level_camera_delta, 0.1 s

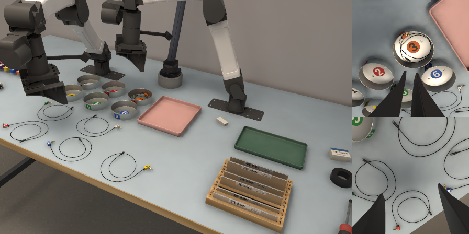R -327 463 788, 2 100 4, 49 2 -87, 75. L -102 449 975, -9 100 -3, 24 0 -97, 13. Camera 1378, 2 56 83, 100 -4 0

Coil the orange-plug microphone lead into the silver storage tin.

done
